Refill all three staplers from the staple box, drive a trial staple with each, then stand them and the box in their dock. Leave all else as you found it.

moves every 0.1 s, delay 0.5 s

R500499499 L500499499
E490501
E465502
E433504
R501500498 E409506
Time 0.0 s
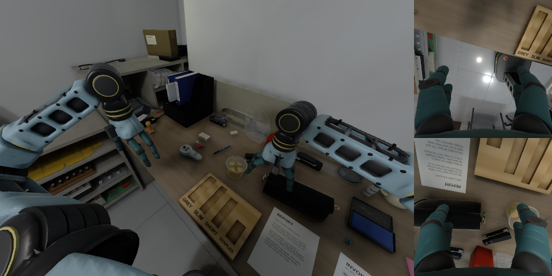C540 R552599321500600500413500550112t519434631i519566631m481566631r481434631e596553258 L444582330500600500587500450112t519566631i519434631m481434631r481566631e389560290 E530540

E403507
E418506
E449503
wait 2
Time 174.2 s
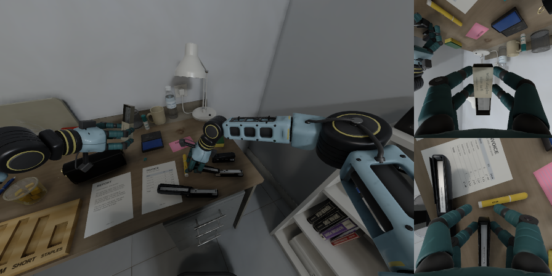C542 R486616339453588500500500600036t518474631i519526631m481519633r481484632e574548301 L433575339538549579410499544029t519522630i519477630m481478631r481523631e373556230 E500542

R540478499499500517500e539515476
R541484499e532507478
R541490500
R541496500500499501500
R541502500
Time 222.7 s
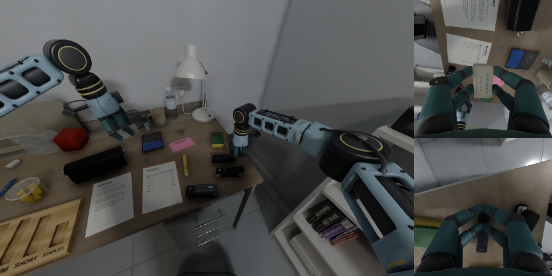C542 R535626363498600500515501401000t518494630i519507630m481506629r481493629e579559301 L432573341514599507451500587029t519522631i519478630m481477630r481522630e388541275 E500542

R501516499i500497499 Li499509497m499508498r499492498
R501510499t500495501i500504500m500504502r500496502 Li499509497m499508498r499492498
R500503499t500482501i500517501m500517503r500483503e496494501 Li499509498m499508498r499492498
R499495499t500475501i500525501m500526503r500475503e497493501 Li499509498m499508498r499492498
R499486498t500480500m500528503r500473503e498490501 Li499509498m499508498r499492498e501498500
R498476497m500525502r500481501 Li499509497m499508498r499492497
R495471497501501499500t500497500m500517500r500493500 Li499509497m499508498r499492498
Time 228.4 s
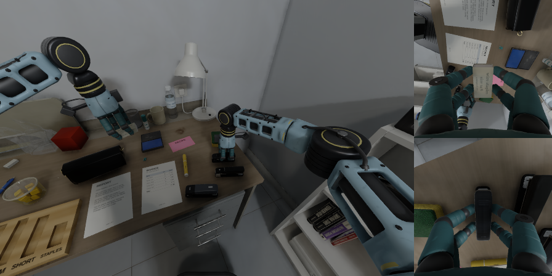C542 R522623360500600500506500400021t518482631i519519631m481520631r481481631e571556301 L435574339513599507448501585029t519522631i519478630m481478631r481522630e388540273 E500542

R503473454499542501500 L555532471496471502500i498509498m498508498r498492498
R502474454498542501500 L555532471495471501500i498509498m498508498r498492498e528498526
R502474454498542500500 L555532471495472501500i498509498m498508498r498492498
R502473454498542500500e518483488 L554532471495472501500i498509497m498508498r498492498
R502473454499543500500e517481487 L553531472496472501500i498509497m498508498r498492498
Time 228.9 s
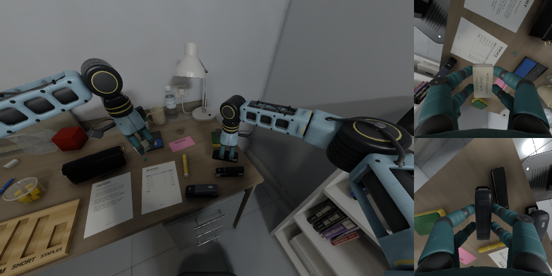C542 R522611348500600501468501405021t518482631i519519631m481520631r481481631e583548298 L453585330506600507423500563029t519522631i519478630m481478631r481522630e392541279 E500542

R502473454499542500500 L547527475496475500500i498509497m498508498r498492498
R502474454499542500500 L537522480497480500500i498509498m498508498r498492498
R501476459499538500500 L525515486498486500500i498509498m498508498r498492498
R501481466499531500500 Li498509498m498508498r498492498
R500487477499521501500 Li498509497m498508498r498492498
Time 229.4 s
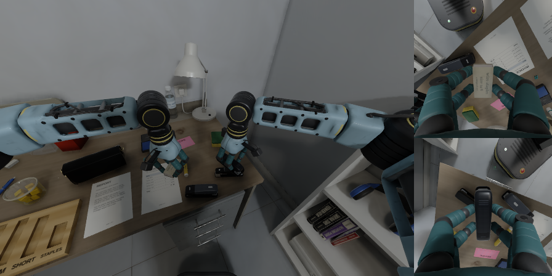C542 R523598326499600501415500448021t518482631i519519631m481520631r481481631e592541292 L478600317500600501402500521029t519522631i519478630m481478631r481522630e406540291 E500542

R500493487 L501500499i498509497m498508498r498492498
R500497495499504500500 Li498509497m498508498r498492498
R500498498499501500500 Li498509498m498508498r498492498
Li498509498m498508498r498492498
Li498509498m498508498r498492498
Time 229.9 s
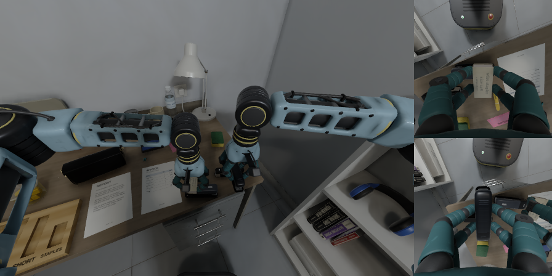C542 R523590311500600501400500495021t518482631i519519631m481520631r481481631e597535288 L489607311500600498400500501029t519522631i519477631m481478631r481522630e415542296 E500542

Li498509497m498508498r498492498
Rt500510497 Li498509497m498508498r498492498
R499500499 Li498509497m498508498r498492498
Li498509498m498508498r498492498
Li498509498m498508498r498492498
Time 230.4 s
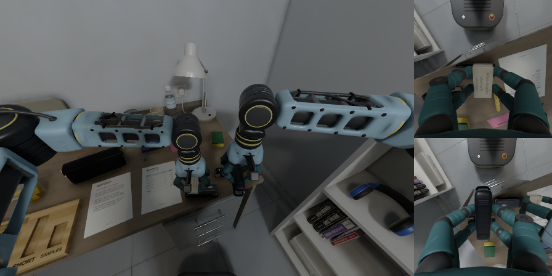C542 R523589309499600500400499501021t518482631i519519631m481520631r481481631e597535288 L489607311500600498400500501029t519522631i519478630m481478631r481522630e415542296 E500542

R499499499 Li498509498m498508498r498492498
Li498509497m498508498r498492498
Li498509497m498508498r498492498
Li498509497m498508498r498492498
Li498509498m498508498r498492498 B500501501
Li498509498m498508498r498492498 B497508506
Li498509498m498508498r498492498 B492522517
Li498509497m498508498r498492498 B487536528
Li498509497m498508498r498492498 B484546536
Li498509497m498508498r498492498 B482551539
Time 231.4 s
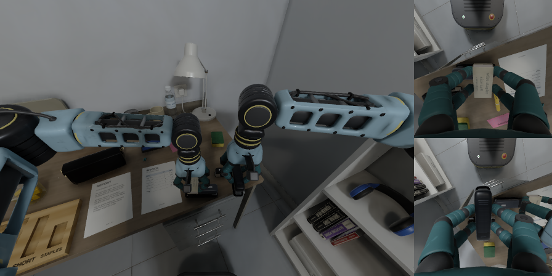C542 R523589309499600500400499501021t518482631i519519631m481520631r481481631e597535288 L489607311500600498400500501029t519522631i519478630m481478631r481522630e415542296 E500542

Li498509498m498508498r498492498 B482550539
L503500499500500500500i498509498m498508498r498492498 B484543534
Li498509498m498508498r498492498 B489531525
Li498509497m498508498r498492498 B494517514
Li498509497m498508498r498492498 B499509507
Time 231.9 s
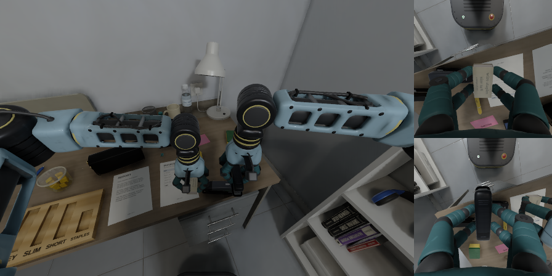C542 R522589309499600500400499501021t518482631i519519631m481520631r481481631e592535288 L488607311500600498400500501029t519522631i519478630m481478631r481522630e410542293 E500542

Li498509497m498508498r498492498 B502514511
Li498509498m498508498r498492498 B504529522
L493499499i498509498m498508498r498492498 B505543532
Li498509498m498508498r498492498 B506552538
Li498509497m498508498r498492498 B506555540
